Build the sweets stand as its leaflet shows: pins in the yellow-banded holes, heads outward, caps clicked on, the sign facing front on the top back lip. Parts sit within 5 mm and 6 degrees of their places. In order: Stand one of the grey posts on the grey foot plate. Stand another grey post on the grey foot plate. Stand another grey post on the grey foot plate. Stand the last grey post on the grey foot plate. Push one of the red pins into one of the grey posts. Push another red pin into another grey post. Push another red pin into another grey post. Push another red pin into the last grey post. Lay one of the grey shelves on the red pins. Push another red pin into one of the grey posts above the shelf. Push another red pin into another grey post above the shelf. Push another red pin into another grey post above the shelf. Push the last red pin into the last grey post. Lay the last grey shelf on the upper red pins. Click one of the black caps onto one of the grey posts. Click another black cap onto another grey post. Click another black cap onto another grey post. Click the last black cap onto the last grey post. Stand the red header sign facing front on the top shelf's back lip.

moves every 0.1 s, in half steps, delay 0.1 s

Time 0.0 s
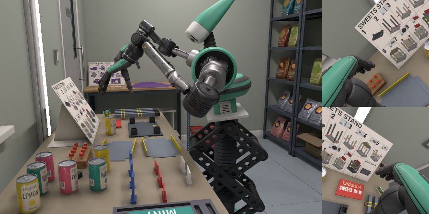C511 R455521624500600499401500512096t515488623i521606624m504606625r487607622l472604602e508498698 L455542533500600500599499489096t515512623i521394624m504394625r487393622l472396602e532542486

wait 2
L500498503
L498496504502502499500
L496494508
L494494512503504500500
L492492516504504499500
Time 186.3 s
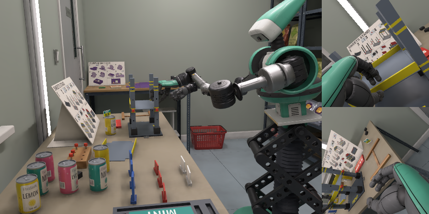C511 R521572704479500402411542519020t515530624i524565625m506564625r490540566l479539560e627561704 L493563606453588492587547512017t515470624i523437625m506438625r490459562l478461556e560545531

L501468502r500500502
L500480500r500500501l501500501
Lr500500501
L500498500
hold
R500494500 L507498500
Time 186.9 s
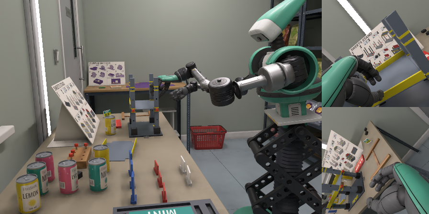C511 R521572704479500402411542519020t515530624i524565625m506564625r490540566l479539560e627561704 L492557606453588492587547512016t515469625i523437625m506438625r490460566l479461559e559543531

R500474500 L532492504
R502448499 L563488506t500502500i501498500m500497500e501498494
R503428500 L587488494500508493500t500503500e503502476
R503416500 L593494475498516484500i500498500e506508454
R502410499 L579510449497526475500e515514425
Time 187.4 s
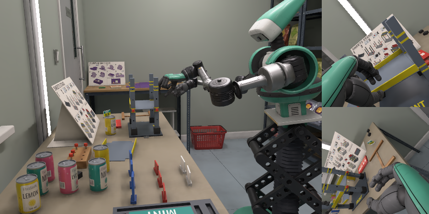C511 R521563704479500402411542519020t515530624i524565625m506564625r490540566l479539560e628558706 L504555607455589493588546510020t515471625i524436625m506435625r490460566l479461559e560543529

R499408498 L558522429497532468500e525514401
R499410498 L546530420496536463500e535510391
R500412500 L542532418495538462500
R503420500 L540528422496538463500
R502430499 L536526430497534468500
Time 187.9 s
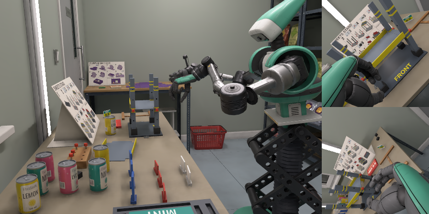C511 R521540704479500402411542519020t515530624i524565625m506564625r490540566l479539560e628550710 L521561590479598499596520482022t515472625i523435625m506435625r490460566l479461559e567546505

R500446500 L528520446497526475500
R498462501 L519514462499518481500
R500480503 L510508480
L503502493499504496500
hold
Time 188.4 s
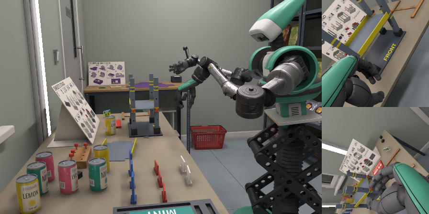C511 R522527704479500402411542519020t515530624i524565625m506564625r490540566l479539560e626546711 L528566578499600500593501462022t515472625i523435625m506435625r490460566l479461559e576545490

L500498500500500500500
hold
B502502501
L500500500 B507505504
B513509507
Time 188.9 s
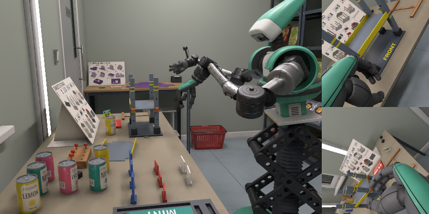C511 R521527704479500402411542519020t515530624i524565625m506564625r490540566l479539560e626546711 L528566577500600500592500462022t515472625i523435625m506435625r490460566l479461559e576545490

B518512509
B522516511
R498500497 B526519513
B530522516
B533525518
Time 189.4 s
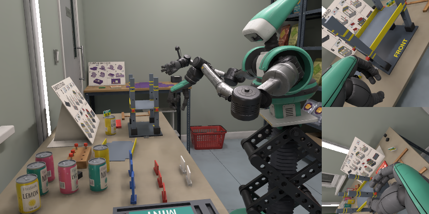C511 R507527694483500401411542516020t515530624i524565625m506564625r490540566l479539560e611546704 L518566567500600500594500465022t515472625i523435625m506435625r490460566l479461559e569545482

B536527519
B538529520
B540530521
B542531522
B542531522
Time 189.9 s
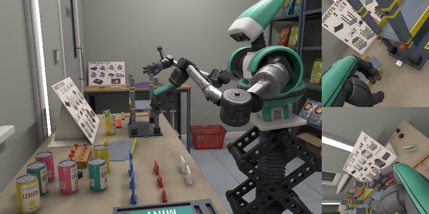C511 R479527671490500401410542509020t515530624i524565625m506564625r490540566l479539560e582546689 L499566546500600500596500472022t515472625i523435625m506435625r490460566l479461559e556545464

B542531523
B541530522
B540529521
B537528520
B535526519
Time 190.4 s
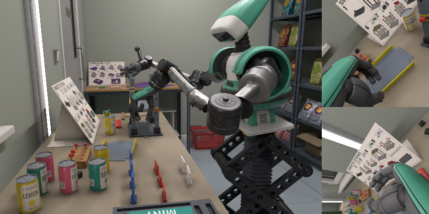C511 R449527643498500400409542502020t515530624i524565625m506564625r490540566l479539560e551546670 L479566520500600500598500480022t515472625i523435625m506435625r490460566l479461559e543545444

B532524517
B528521515
B524518513
B520514510
B515511508
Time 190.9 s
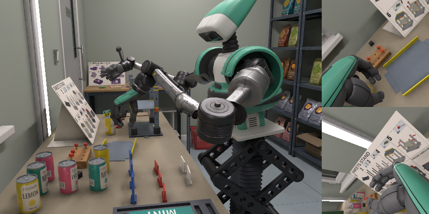C511 R429527621504500400410542496020t515530624i524565625m506564625r490540566l479539560e529546654 L466567499500600500599500486022t515472625i523435625m506435625r490460566l479461559e534545427

B510507505
B505504503
hold
hold
hold
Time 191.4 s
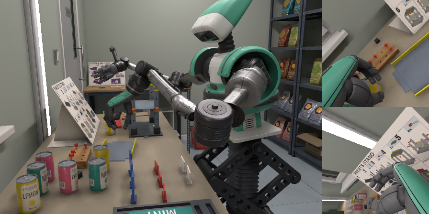C511 R423527614506500400410542495020t515530624i524565625m506564625r490540566l479539560e522546649 L463566494500600500599500487022t515472625i523435625m506435625r490460566l479461559e532545422

hold
hold
L468510493
L436518489
L411526485
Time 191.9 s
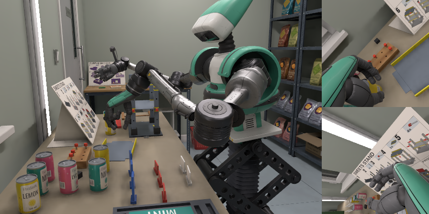C511 R424527614506500400410542495020t515530624i524565625m506564625r490540566l479539560e522546649 L461567493500600500599500487022t515472625i523435625m506435625r490460566l479461559e531546423

L400528483
L396530481
L398528482
L401528482
L408526485e461492542
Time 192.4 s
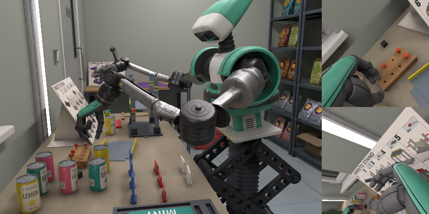C511 R423527614506500400410542495020t515530624i524565625m506564625r490540566l479539560e522546649 L436575489501600500599499487022t515472625i523435625m506435625r490460566l479461559e522548432

L427520488501498502500
L449514490
L474506494
hold
L500498500
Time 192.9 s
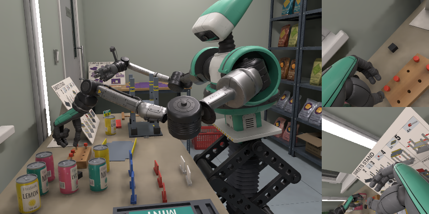C511 R423527614506500400410542495020t515530624i524565625m506564625r490540566l479539560e522546649 L419580486501600500599499488022t515472625i523435625m506435625r490460566l479461559e515546440

hold
L500504500t500499500i500501500m500501500
L501520502
L501536502
L501538502
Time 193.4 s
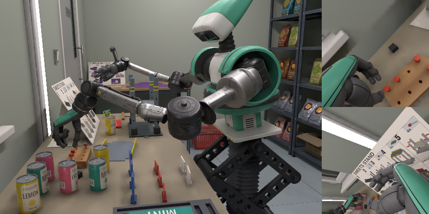C511 R423527614506500400410542495020t515530624i524565625m506564625r490540566l479539560e522546649 L419581486500600500599500488021t515471625i523436625m506435625r490460566l479461559e515547440

L500532500t500496500i500503500m500502500
L503526500t500494500i500505500m500505500
L501520502t500494500i500505500
L500510500t500494500i500505500m500505500
Lt500495500i500505500m500505500
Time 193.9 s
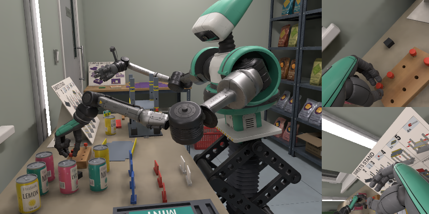C511 R423527614506500400410542495020t515530624i524565625m506564625r490540566l479539560e522546649 L419589487500600500599500488011t515466625i523440625m506440625r490460566l479461559e517550441

Lt500500499i500501500m500505500
Lm500505500
Lt501493498i500504499m500501499
Lt501488497i499506498m500501498r500500498l500500499
R502496499503500500500t500499500i500501500m501501500 L500496500t501487497i499506498r500500497l500500497
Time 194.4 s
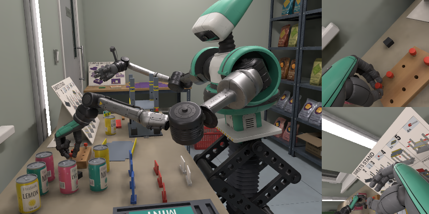C511 R423527614506500400410542495020t515530624i524565625m506564625r490540566l479539560e522546649 L419590487500600500599500488007t515466624i524442626m506445626r490460566l479461559e517551441

R504476492513500501500 L500480500t501490498m500503499r500500497
R510452483524500503500 L500458500i498507498r500500497l501500497
R514434475534500503500 L502436499m500504498r500500497
R517424473541500503500 L502426499506498498500t502490497r500500497l501499498
R516420471544500503500 L500432497524492495500r500500497l500500498
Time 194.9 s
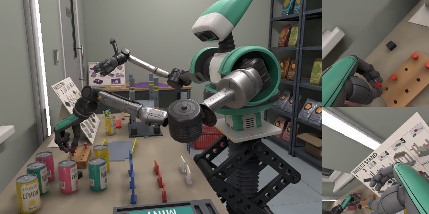C511 R425520612506515401409542501021t515529624i524565625m507565625r490540566l479539560e521540650 L419582487500600500599500488005t514463625i524442626m506444625r490460562l479461555e516548440

R515420470544500503500 L500448493540488491500l500500498e503490488
R512424469544500503500 L499466488549484490500t503489496i499508497r500499497l500499498e510500486
R508428467544500503500 L497474490551482488500e511508487
R503438466544500503500 L500478493551482488500l500499499
R494452465544500503500 L500478493552482490500i498508497m500504498r499499499l500499499
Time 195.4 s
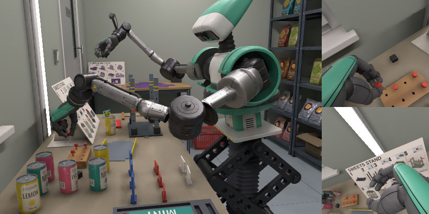C511 R428501605505552415408536517021t515529624i524565625m507565625r490540566l479539560e511526645 L419569486505594534600495499004t514463624i525442626m506444625r490459557l479460552e517546438

R483466463544500503500 L501476492552482490500
R472482461544500503500 L501478492551482488500t503488496r500499499l500499499
R460498457544500503500 L500480493551482488500r500499499
R449514456544500503500 L501482494552484490500i498509497r500498499
R439528455544500503500 L502482496552484490500
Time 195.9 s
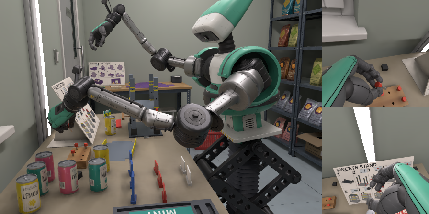C511 R423495596504581442408525529021t515529624i524565625m507565625r490540566l479539560e499513632 L419563486505568573598482510004t515463624i525442626m506444624r490458556l478458551e521552436

R433536454543500506500 L502482496549482490500
R429542452543500506500 L502480496549482490500
R429542452542500504500 L503480498552482490500
R434540456540502504500 L503484498550484491500
R443536462535502504500 L503486498546486492500
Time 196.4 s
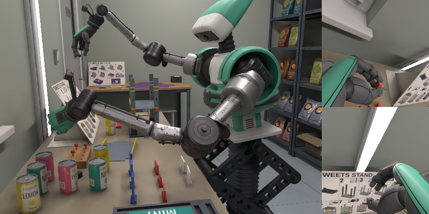C511 R405505586502598478407510536022t515529624i524565625m507565625r490540566l479539560e491506614 L419556486495528596593467514004t515462624i525442626m506444624r490457556l478458551e526560436

R456528470527500503500 L502486499536488492500
R469522480518498502500 L503490500525490494500
R483512490510500503500 L502494503513496498500
L501498502
L501498502502500499500
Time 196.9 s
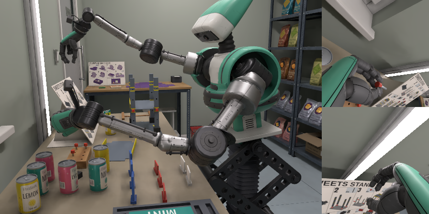C511 R395511580500600500407500538022t515529624i524565625m507565625r490540566l479539560e488503599 L419553486487501599590458512004t515462624i525442626m506444624r490457556l478458551e530567438

hold
L500500500500500500500
hold
hold
Lt504488497i497510497
B497505505
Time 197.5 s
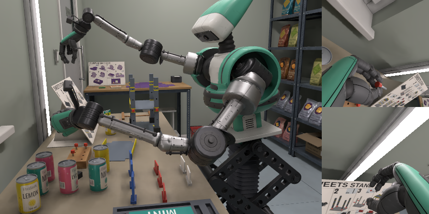C511 R395511580500600500407500538022t515529624i524565625m507565625r490540566l479539560e488503599 L419552486487500599590458512004t515462624i525442626m506444624r490457556l478458551e530567438

B493514513
B489525522
B485534530
B481541537
B478545541
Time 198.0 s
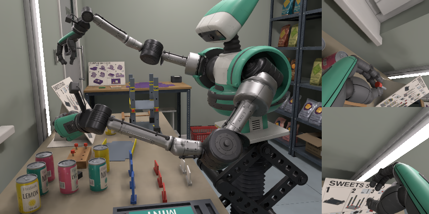C511 R398512562500600499405500533022t515529624i524565625m507565625r490540566l479539560e490503585 L427552469481500598589458517004t515463625i524442626m506445624r490457556l478458551e541567427

B478546542
B478545541
Lt503488496i497511496m500503500 B480541538
B483535533
B487527526
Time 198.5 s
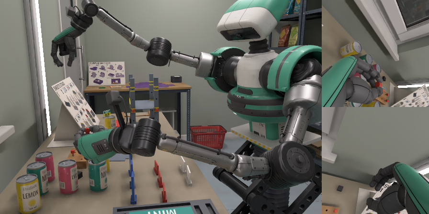C511 R412511512500600500402500518022t515529624i524565625m507565625r490540566l479539560e498503550 L455552426467500594586458530004t515463625i524442626m506445625r490457556l478458551e573567402

B492518517
hold
hold
hold
hold
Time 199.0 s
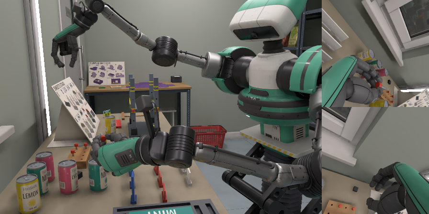C511 R418511496499600500401499513022t515529624i524565625m507565625r490540566l479539560e503503539 L466552412462500592584458535004t515463625i524442626m506445625r490457556l478458551e585567394

hold
hold
hold
hold
hold
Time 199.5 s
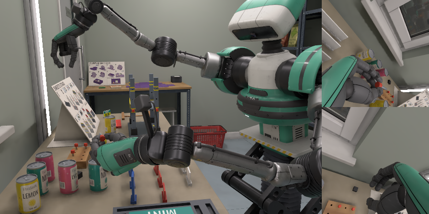C511 R418511496500600500401500513022t515529624i524565625m507565625r490540566l479539560e502503539 L465552412462500592584458535004t515463625i524442626m506445625r490457556l478458551e585567394

hold
hold
R502530499
R501566502
R500594503
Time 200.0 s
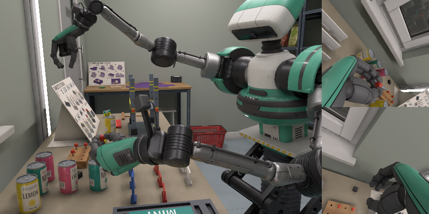C511 R418513496499600500401499513022t515529624i524565625m507565625r490540566l479539560e502504540 L465552412462500592584458535004t515463625i524442626m506445625r490457556l478458551e585566394

R500602503
R500606500
R501606502e497554534
R501606502
R501606502
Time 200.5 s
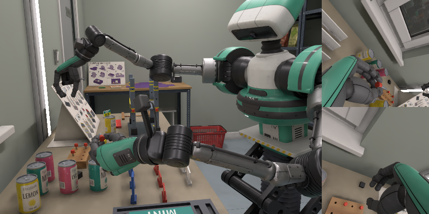C511 R418540497499600500401499513022t515529624i524565625m507565625r490540566l479539560e499521550 L465552412462500592584458535004t515463625i524442626m506445625r490457556l478458551e585566394

R500606500
R500604500
R501600502499500498500
R501592502e505534511
R500570500
